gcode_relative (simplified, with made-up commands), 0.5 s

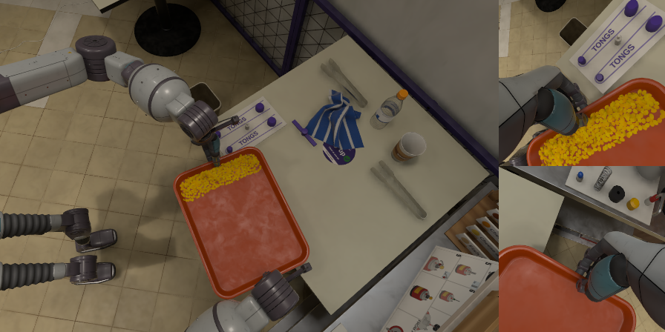R 811 -295 862, -11 56 -82, 15 -80 -58, 0, tips 22 56 151, 33 76 153, 8 75 153. L 733 100 863, 11 -57 -81, 15 -80 58, 0, tips 22 -55 151, 33 -74 154, 8 -73 153. Base. Camera 723 -283 1884, 11 32 -94, 97 -23 3

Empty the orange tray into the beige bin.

M100 (base) -56.2 91.5 -6.0
